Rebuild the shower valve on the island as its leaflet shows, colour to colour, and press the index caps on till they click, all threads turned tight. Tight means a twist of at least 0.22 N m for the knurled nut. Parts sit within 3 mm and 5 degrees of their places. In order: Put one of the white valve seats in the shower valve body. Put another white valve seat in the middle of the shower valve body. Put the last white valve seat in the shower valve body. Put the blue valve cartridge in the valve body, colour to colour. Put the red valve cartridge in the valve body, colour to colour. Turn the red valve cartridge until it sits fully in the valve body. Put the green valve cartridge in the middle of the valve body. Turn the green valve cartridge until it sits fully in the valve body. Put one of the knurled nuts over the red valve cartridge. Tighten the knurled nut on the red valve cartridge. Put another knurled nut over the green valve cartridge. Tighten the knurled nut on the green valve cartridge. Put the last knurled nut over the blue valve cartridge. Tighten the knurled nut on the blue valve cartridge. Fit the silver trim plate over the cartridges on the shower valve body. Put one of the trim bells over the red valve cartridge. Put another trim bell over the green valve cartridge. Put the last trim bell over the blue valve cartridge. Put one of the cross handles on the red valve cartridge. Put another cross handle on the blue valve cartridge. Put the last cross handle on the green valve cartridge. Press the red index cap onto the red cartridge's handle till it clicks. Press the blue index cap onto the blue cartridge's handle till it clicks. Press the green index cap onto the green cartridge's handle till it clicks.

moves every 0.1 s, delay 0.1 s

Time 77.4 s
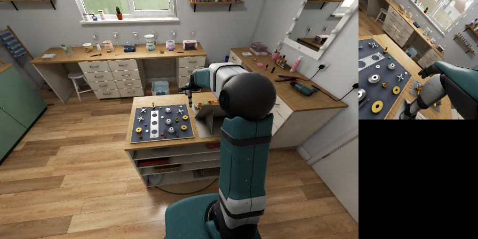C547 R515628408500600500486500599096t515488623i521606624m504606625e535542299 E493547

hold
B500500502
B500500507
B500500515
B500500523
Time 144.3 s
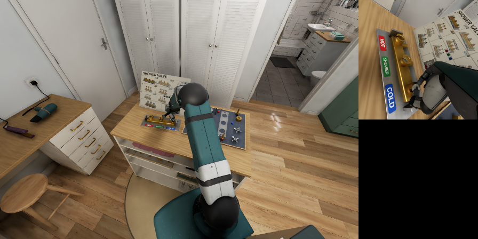C546 R486680422513599496459509591006t517532607i518560608m506544567e510569341 E479546

hold
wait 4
Rt500501499i500498499
Rt501500500i500499500
Rt500498500i500502500
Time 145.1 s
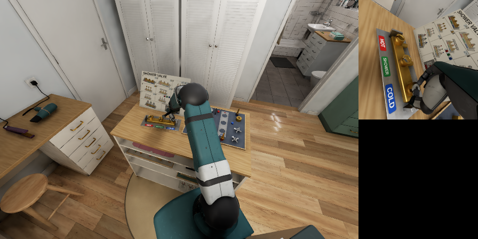C546 R486680422513599496459509591006t517532607i518560608m506544567e510569341 E479546

Rt500495501i500505500
Rt499494501i499508500m500500502
Rt499496500m500500504
Rt500499499i500503499m500500505
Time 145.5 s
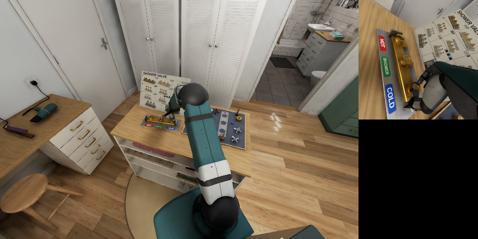C546 R486680422513599496459509591014t517526608i517566609m506544568e510569341 E479546

Ri500500499m500500504
Rm500500503
hold
hold
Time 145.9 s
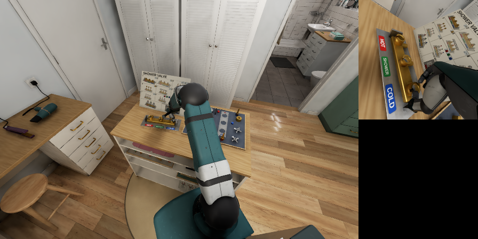C546 R486680422513599496459509591015t517526607i517568608m506543574e510569341 E479546

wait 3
R498490502
R498478502
R498465501
R498458501
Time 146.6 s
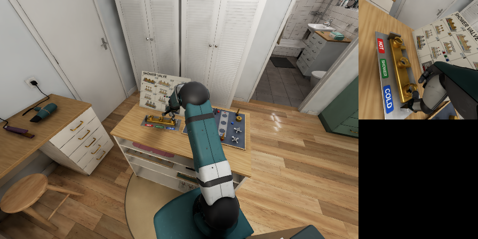C546 R485673422513599496459509591015t517526607i517568608m506543574e511565337 E479546

R498462502
R499473502
R499487502
R498497502
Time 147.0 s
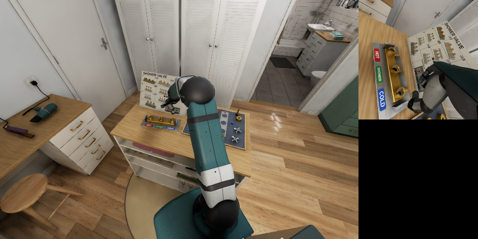C546 R486658422513599496459509591015t517526607i517568608m506543574e512559333 E479546

hold
hold
hold
Rt500498504i499504506
Rt501488513i498515515
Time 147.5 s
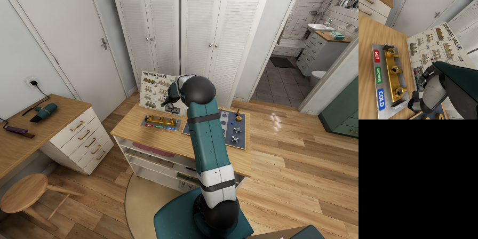C546 R486658422513599496459509591015t517526607i517569609m506543574e512559332 E479546

Rt500474517i498529516
Rt499468512i499532508
Rt499475504
Rt498487500
